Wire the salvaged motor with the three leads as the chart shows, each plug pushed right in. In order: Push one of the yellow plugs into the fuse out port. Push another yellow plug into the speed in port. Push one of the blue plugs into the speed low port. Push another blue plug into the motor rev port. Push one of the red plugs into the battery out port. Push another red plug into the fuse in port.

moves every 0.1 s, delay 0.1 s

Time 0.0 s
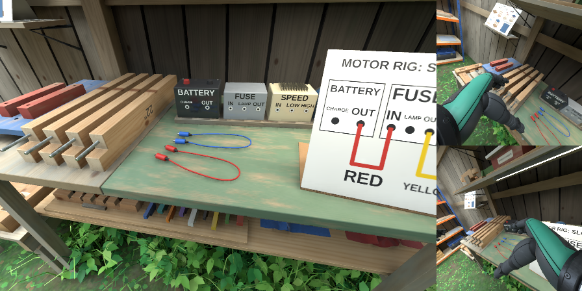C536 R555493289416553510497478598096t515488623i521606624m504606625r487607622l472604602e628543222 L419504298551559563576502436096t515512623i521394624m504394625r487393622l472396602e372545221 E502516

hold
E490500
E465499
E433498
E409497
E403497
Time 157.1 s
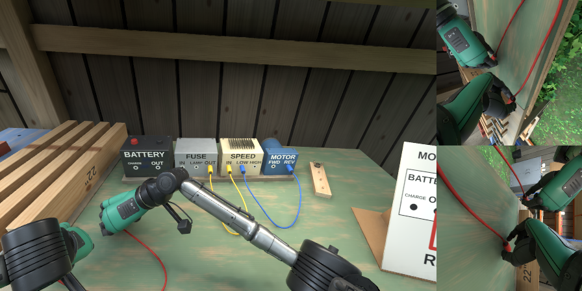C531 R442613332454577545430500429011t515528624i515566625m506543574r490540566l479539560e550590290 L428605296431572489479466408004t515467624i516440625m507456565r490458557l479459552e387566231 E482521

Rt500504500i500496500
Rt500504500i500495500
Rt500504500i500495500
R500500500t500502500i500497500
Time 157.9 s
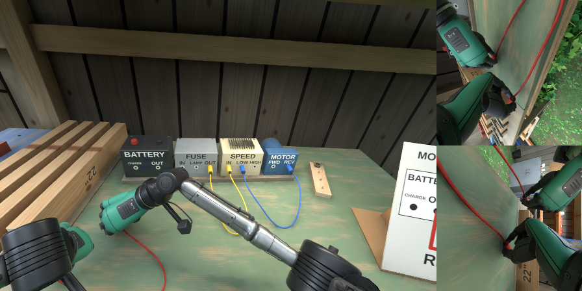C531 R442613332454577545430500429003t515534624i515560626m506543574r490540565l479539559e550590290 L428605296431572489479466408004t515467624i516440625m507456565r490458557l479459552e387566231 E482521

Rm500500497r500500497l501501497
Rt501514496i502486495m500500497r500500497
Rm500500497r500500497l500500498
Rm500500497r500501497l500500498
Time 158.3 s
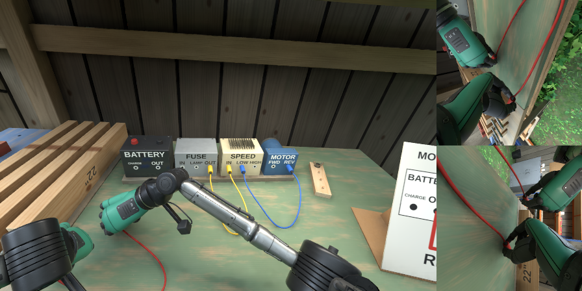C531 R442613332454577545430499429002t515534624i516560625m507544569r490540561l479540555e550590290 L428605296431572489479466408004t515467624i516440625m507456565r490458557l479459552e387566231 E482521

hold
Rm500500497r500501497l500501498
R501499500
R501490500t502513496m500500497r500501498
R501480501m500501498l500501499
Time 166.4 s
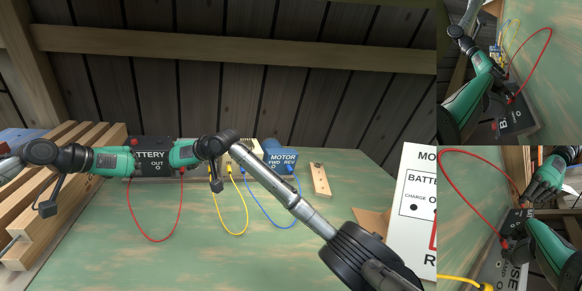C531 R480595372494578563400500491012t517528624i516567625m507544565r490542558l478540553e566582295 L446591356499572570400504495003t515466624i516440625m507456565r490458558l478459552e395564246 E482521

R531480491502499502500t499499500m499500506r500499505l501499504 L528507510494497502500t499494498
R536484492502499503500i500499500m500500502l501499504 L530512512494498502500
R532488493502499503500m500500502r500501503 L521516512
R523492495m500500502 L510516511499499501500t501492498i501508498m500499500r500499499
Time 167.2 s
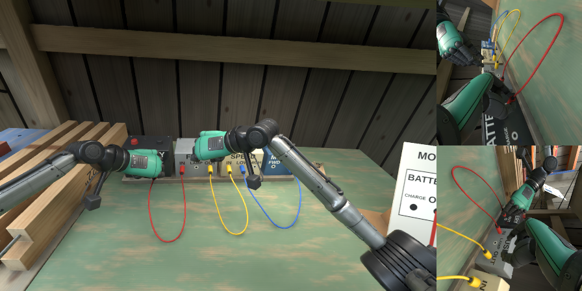C531 R497584367489575566401495490016t515525624i515570625m506543574r490540566l479539559e583581290 L458600365494577563400500490003t514466624i516440625m507455564r490457557l478459552e406565257 E482521

L500499500i501505499r500501501
hold
hold
hold
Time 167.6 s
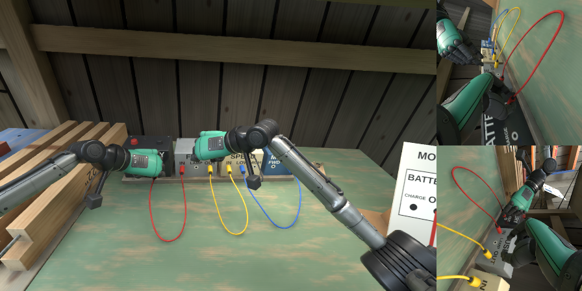C531 R497584368489575566401495490016t515525624i515570625m506543574r490540566l479539560e583581290 L458600365494577563400500490004t515466623i516439625m507455565r490458558l479459552e406565257 E482521

L502497500500499500500t501493499i501508498r500499499
L504494499t501492498m500500499
L504495499500499500500r500499498l500500499
L502498500i501509497
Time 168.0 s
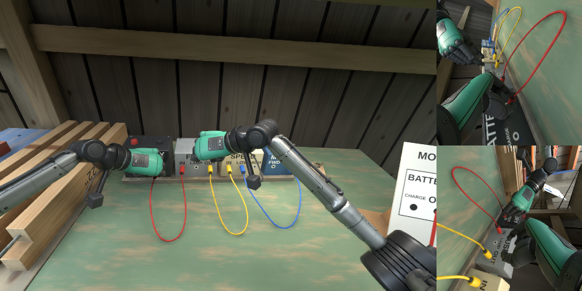C531 R497584368490575566401495490016t515525624i515570625m506543574r490540566l479539560e583581290 L459599365493577563401500489003t515466624i516440626m507455564r490457557l479459552e406564258 E482521

L500500502t501492498m500500499
L499499504
L499499505
L500500505
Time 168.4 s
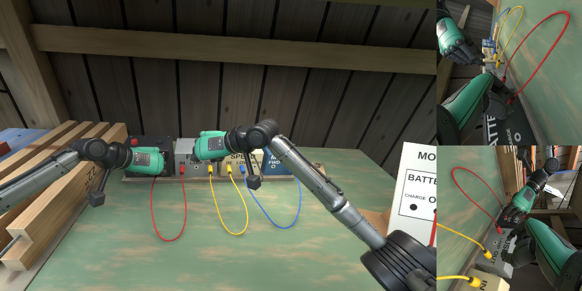C531 R497584368490575566401495490016t515525624i515570625m506543574r490540566l479539560e583581290 L459599366493577563401500489003t515466624i516440625m507455563r490457556l478459551e407564258 E482521

hold
Lt501489497i501510497
Lt501487496i502512496
Lt501485495i502513495
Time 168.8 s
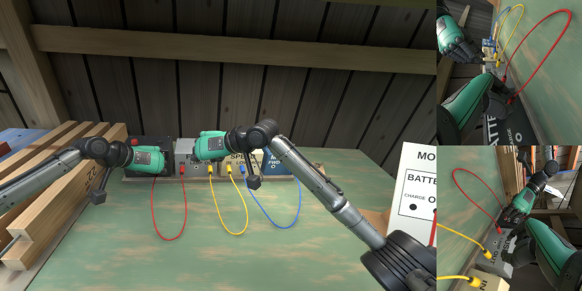C531 R497584368489575566401495490016t515525624i515570625m506543574r490540566l479539560e583581291 L459599367493577563401500489003t516466624i516441625m507455563r490457556l478459551e408564259 E482521

L499499502t501481493i503518493
Lt503471487i505527487
L499500502t503470486i506529486
L498500503
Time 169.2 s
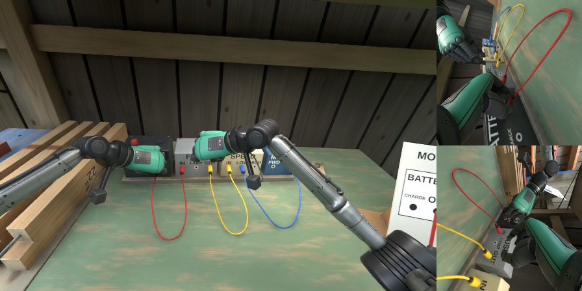C531 R497584368489575566401495490016t515525624i515570625m506543574r490540566l479539560e583581291 L459599367493577563401500489002t516465624i516441625m507455563r490457556l478459551e408564259 E482521

L498500503
L498500504
L497500505
L497500507
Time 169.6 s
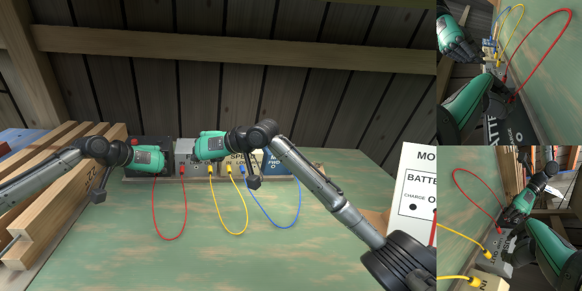C531 R497584368489574566401495490016t515525624i515570625m506543574r490540566l479539560e583581291 L459599368493577563401500489001t516464623i516441625m507455563r490457556l478459551e409564260 E482521

L496500508
L495500509
L495500510
L495500509t500472487i506530485
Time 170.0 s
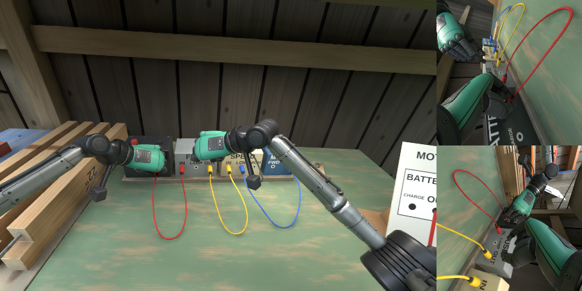C531 R497584368489574566401495490016t515525624i515570625m506543574r490540566l479539560e583581291 L459599369494578563401500490001t517464623i516440625m507455563r490457556l478459551e410564261 E482521

hold
hold
hold
R507499498496504503500t500492500i500506500 L496500505t499485495i502516494
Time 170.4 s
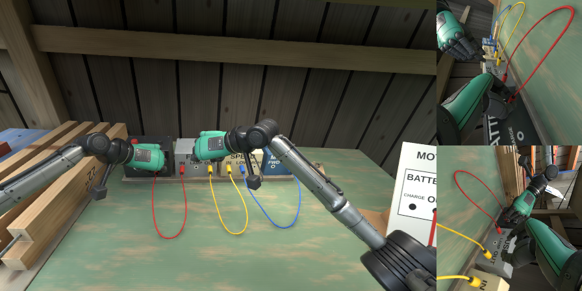C531 R497584368489574566401495490016t515525624i515570625m506543574r490540566l479539560e583581291 L459599370494578563401500490001t517464623i516440625m507455563r490457556l478459551e410563262 E482521

R515498494492508507500t500490500i500509500 L496500504t501500500i500501500
R524497490488513511500 L496500503t500501500i500499500
R529496488485516513500 L497500502t500501500i500499500
R533495485483518515500e522507478 Lt499502500i500499500
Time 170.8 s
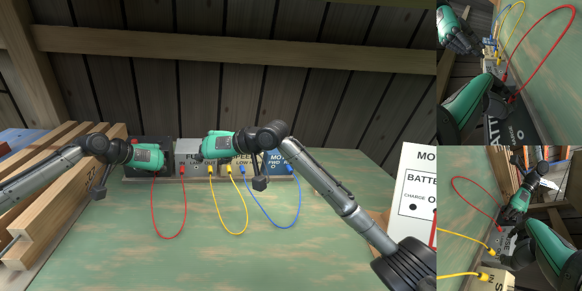C531 R503583365489579560401486501028t515517624i515577625m506543574r490540566l479539560e587582287 L458598370493577563401500489004t518466624i516438626m507455563r490457556l478459551e410563261 E482521

R534494484483518515500 L499498499t500503500i500499500e497497499
R535495483483518515500 L500489496t499509500i500493499m500502503r500502503l500500502e494493499
R535494484482519515500 L500478494499499499500t498514501i499486499m500503505r500503504l500501503
R535495484482519515500 L499475491495495495500t498515500i499485499m499502507r500502506l501502506
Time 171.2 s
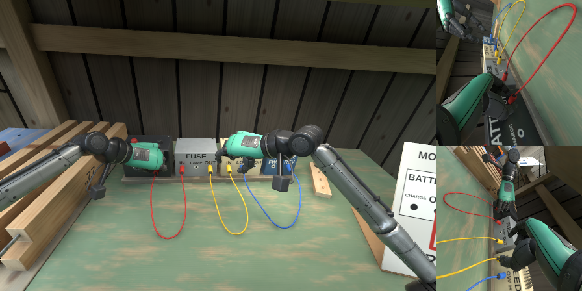C531 R516581357483589543410468531030t515515624i515578625m506543574r490540566l479539560e597584277 L458597369493577563401500489009t517470624i516435626m507456564r490458557l478459551e409562260 E482521

R535495484482519515500 L496477491491490491500t499510500i500492500m499500506
R535495484482519515500 L494483490486485487500m500499505l500500503
R535495484482519515500 L492488490482482484500m500499504r500500502l500500502
R535495484482518515500e501513472 L490491491481480483500r500500502l500500502
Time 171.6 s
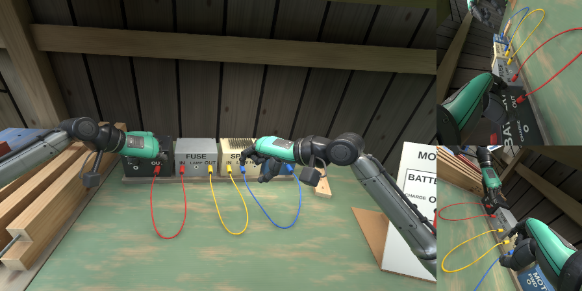C531 R532579349470592524434462565030t515515624i515578625m506543574r490540566l479539560e604587262 L456588365495587550405511472030t515484624i515421625m506457572r490460563l478460557e405558259 E482521

R535495483482518515500 L490491491480479483500r500500502
R534494483482519515500 L490491490480479482500r500500502
R533493483482519515500 L489492490480479482500
R531492484482519515500 L489493490481479482500e491495494
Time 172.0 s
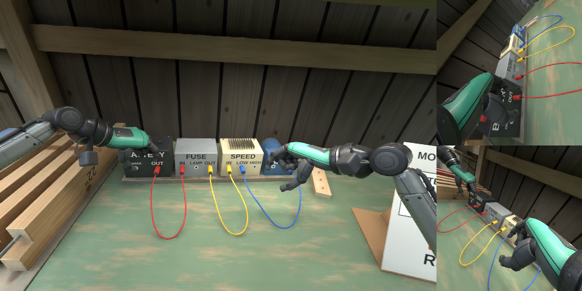C531 R544577342456589513459467585030t515515624i515578625m506543574r490540566l479539560e603592253 L453585360506596526419520445030t515485624i515422625m506457574r490460565l478461559e403557258 E482521

R530491484482518515500 L489493490481479483500
R530490483482518515500 L489492490481480483500
R530490483482518515500 L490492490480480482500
R530491483482519515500 L489493490480479482500
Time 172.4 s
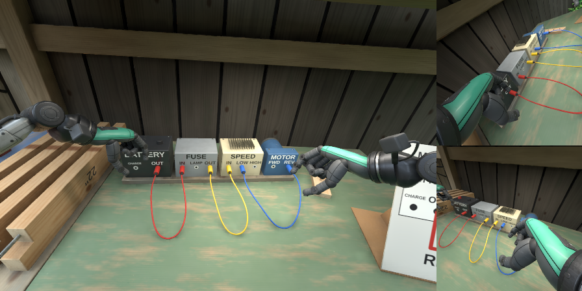C531 R557572334438578506493487599030t515515624i515578625m506543574r490540566l479539560e601595245 L449582355529596502448517416030t515485624i516422625m506457574r490460566l478461559e399555255 E482521

R529491483482519515500 L489493489480479482500
R529491482482518516500 L488492489481479482500
R529490482483518516500 L489492489481480482500
R529491482483518515500 L489493488480480482500
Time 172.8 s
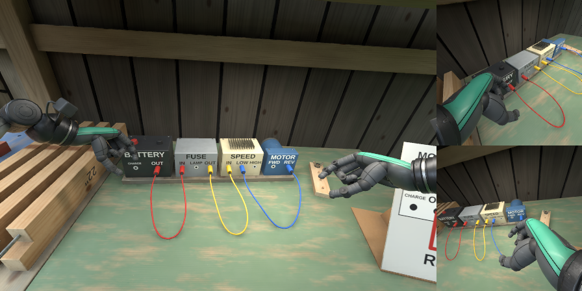C531 R569567327423563507519513597030t515515624i515578625m506543574r490540566l479539560e600597241 L445579350554583489479501402030t515485624i516422625m506457574r490460566l478461559e395556250 E482521

R528492482483518515500e507495490 L489493488480479483500e488497486
R525492484484516514500e512491486 L489493488480479483500e487497485
R521493486487513511500e514488484 L490493488481480483500e488498484
R516494490490510508500e512488485 L491493488482482484500
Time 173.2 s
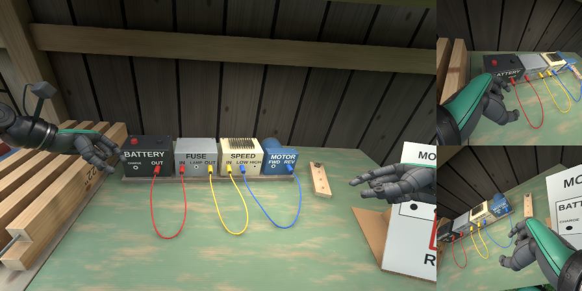C531 R578563321414550513535537586030t515515624i515578625m506543574r490540566l479539560e602595237 L442575346574566487502478403030t515485624i516422625m506457574r490460566l478461559e391555246 E482521

R512496493492507506500e508491489 L492495489484484486500
R506498496496504504500e503496495 L494496492488487489500
L495498495492491492500
R500500500 L497499497495496495500
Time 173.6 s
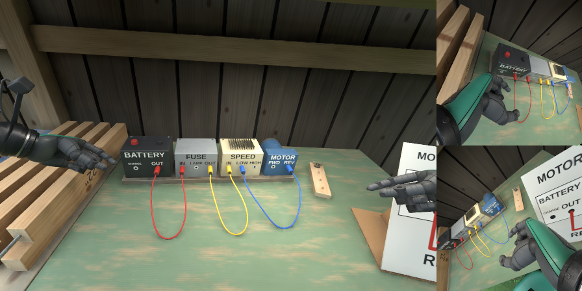C531 R583562318412543518540550577030t515515624i515578625m506543574r490540566l479539560e606592232 L439573342588547493518455412030t515485624i516422625m506457574r490460566l478461559e387555240 E482521

L499498499498499498500
hold
hold
hold
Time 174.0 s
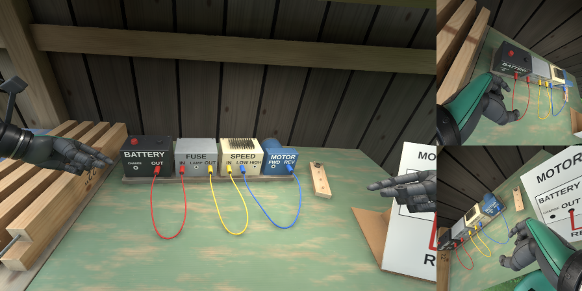C531 R583562318412543518540550577030t515515624i515578625m506543574r490540566l479539560e606592232 L439572341590543495519450415030t515485624i516422625m506457574r490460566l478461559e387555239 E482521

L500500500 B499497498
B497492494
B494485490
B492479486
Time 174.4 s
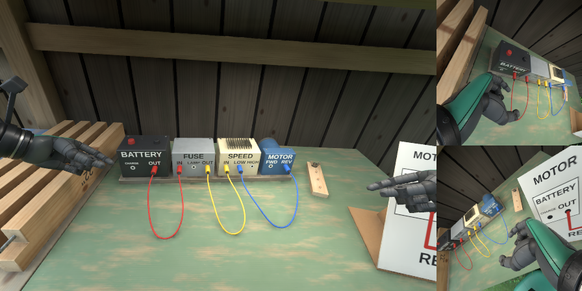C531 R584561318412543518540550577030t515515624i515578625m506543574r490540566l479539560e606592233 L439572341590543495519450415030t515485624i516422625m506457574r490460566l478461559e387555238 E482521

B490473483
B488468479
B485464476
B483460473
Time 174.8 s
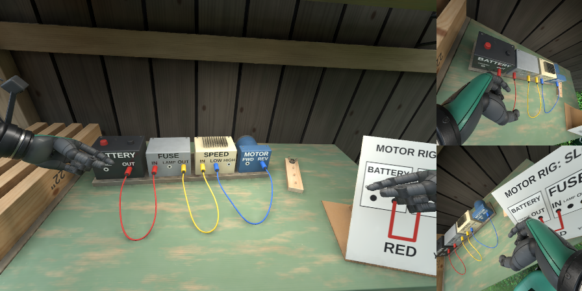C531 R583562318412543518540550577030t515515624i515578625m506543574r490540566l479539560e604592233 L439572341590543495519450415030t515485624i516422625m506457574r490460566l478461559e385555238 E482521

B482456470
B481452468
B480450466
B479448465
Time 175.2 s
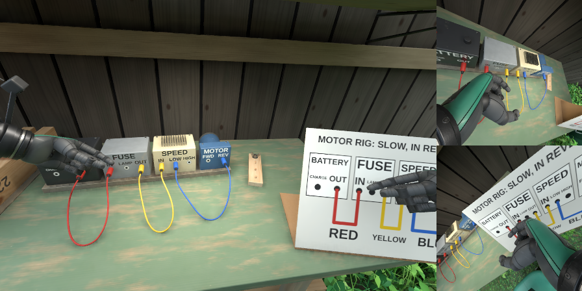C531 R583562318412543518540550577030t515515624i515578625m506543574r490540566l479539560e606592232 L439572341590543495519450415030t515485624i516422625m506457574r490460566l478461559e387555238 E482521

B479448465
B479448465
B479448465
B480449466
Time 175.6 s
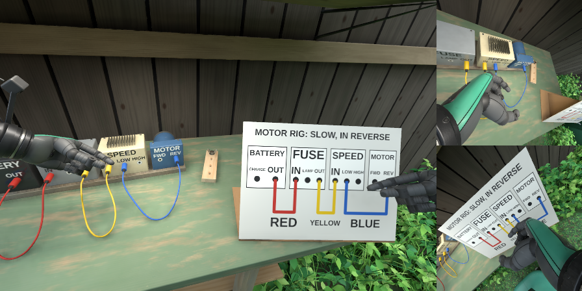C531 R583562318412543518540550577030t515515624i515578625m506543574r490540566l479539560e606592232 L439572341590543495519450415030t515485624i516422625m506457574r490460566l478461559e387555239 E482521

B481452468
B482456470
B483459473
B485463476
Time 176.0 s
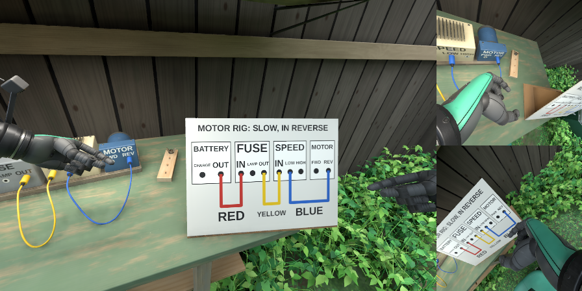C531 R583562318412543518540550577030t515515624i515578625m506543574r490540566l479539560e605592232 L439572341590543495519450415030t515485624i516422625m506457574r490460566l478461559e386555239 E482521

B487468479
B490473482
B492479485
B494485490
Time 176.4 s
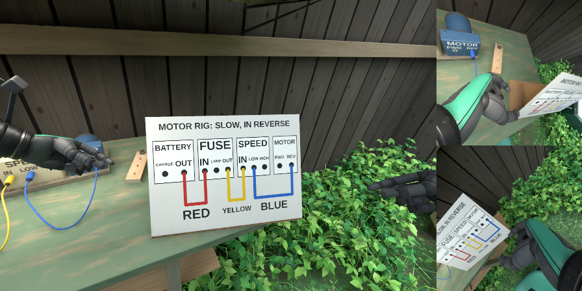C531 R583562318412543518540550577030t515515624i515578625m506543574r490540566l479539560e605592232 L439572341590543495519450415030t515485624i516422625m506457574r490460566l478461559e386555239 E482521

B497491494
hold
hold
hold
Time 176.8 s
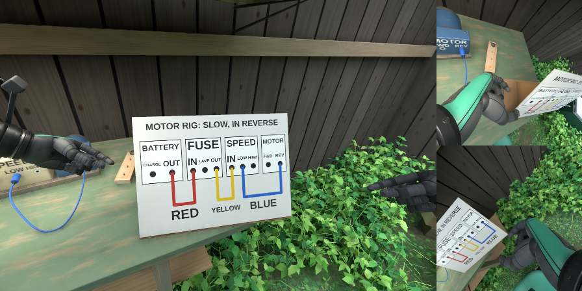C531 R583562318412543518540550577030t515515624i515578625m506543574r490540566l479539560e605592232 L439572341590543495519450415030t515485624i516422625m506457574r490460566l478461559e386555239 E482521

hold
hold
hold
hold
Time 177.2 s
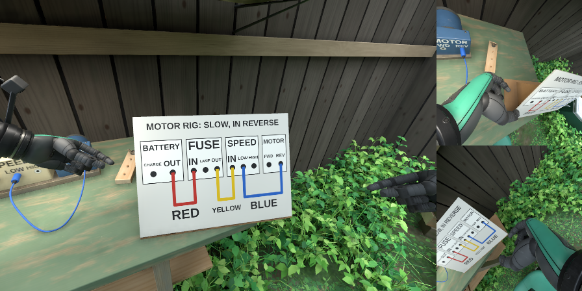C531 R583562318412543518540550577030t515515624i515578625m506543574r490540566l479539560e606592232 L439572341590543495519450415030t515485624i516422625m506457574r490460566l478461559e387555239 E482521

hold
R497502512500495500500 L502501500
R495506526500490500500 L505502500
R493510541500485500500 L507504501500501500500
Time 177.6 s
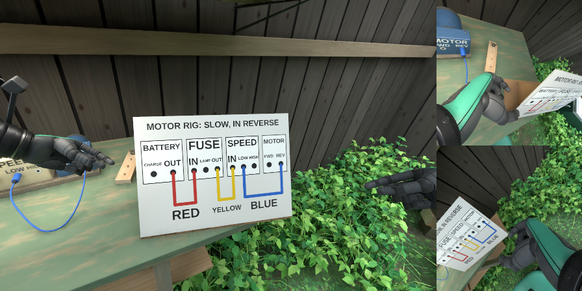C531 R582563323411543512535550580030t515515624i515578625m506543574r490540566l479539560e608590236 L439572341590543495519450415030t515485624i516422625m506457574r490460566l478461559e387555239 E482521

R490511551500482500500 L507504502
R486512555500480500500 L506504502
R484513554500480500500 L506504501
R484513548501482500500 L505504500500501500500
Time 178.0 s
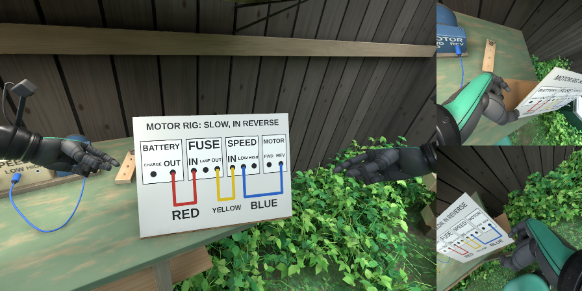C531 R577568343411543486511551586030t515515624i515578625m506543574r490540566l479539560e615578254 L442574341590543494518450415030t515485624i516422625m506457574r490460566l478461559e388556240 E482521

R484512542501485500500 L505503500
R484512537501487500500 L505502500
R486511534500488500500 L505502500
R488510532500489500500 L504503501
